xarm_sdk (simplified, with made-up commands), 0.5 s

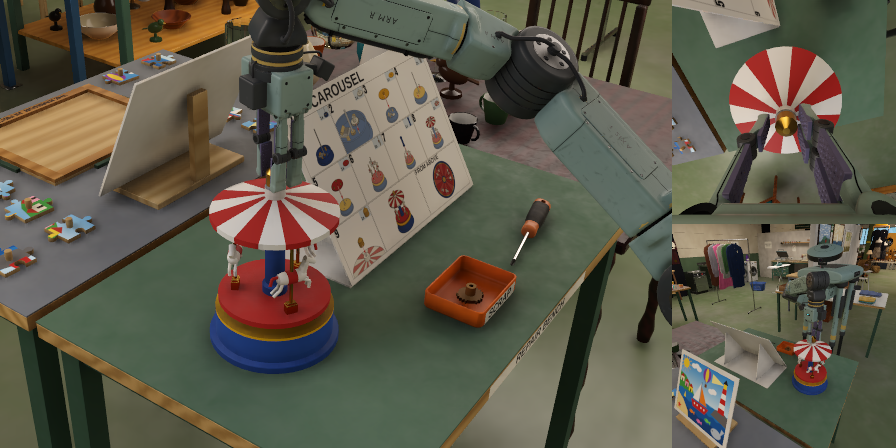R 727 286 269, 0 1 -100, -99 15 0, 35. Base. Camera -20 1034 835, 55 -65 -52, -74 -67 4
arm.set_servo_cartesian([726.9, 286.0, 269.0, -179.8, 0.6, -98.4])
arm.set_gripper_position(246)
base.move(0.0, 0.0, 0.0)

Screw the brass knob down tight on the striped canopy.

arm.set_servo_cartesian([726.9, 285.8, 270.2, -179.8, 0.6, -50.3])
base.move(-0.1, 0.0, 0.0)
